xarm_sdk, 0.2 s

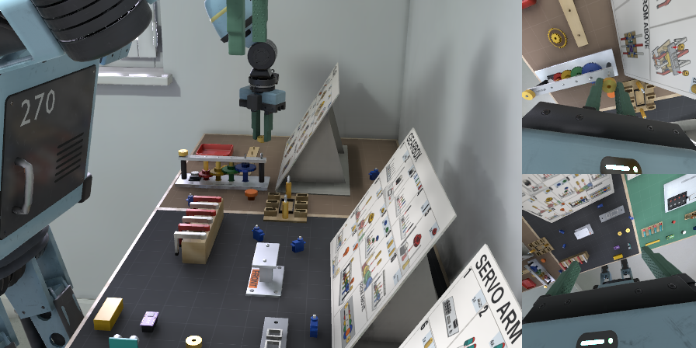R 430 -43 479, 0 0 -100, 0 -100 0, 110. L 291 607 140, -1 0 -100, 94 -35 -1, 23. Base. Camera 650 -871 600, -22 91 -35, 97 24 0
right.set_servo_cartesian([429.9, -42.6, 478.6, 180.0, 0.0, 0.0])
right.set_gripper_position(850)
left.set_servo_cartesian([290.9, 606.9, 139.8, -179.6, -0.2, 69.4])
left.set_gripper_position(178)
base.move(0.0, 0.0, 0.0)

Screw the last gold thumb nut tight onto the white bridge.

right.set_servo_cartesian([429.9, -42.5, 478.3, 180.0, 0.0, 0.0])
left.set_servo_cartesian([290.2, 607.5, 128.8, -179.6, -0.1, 69.4])
left.set_gripper_position(104)
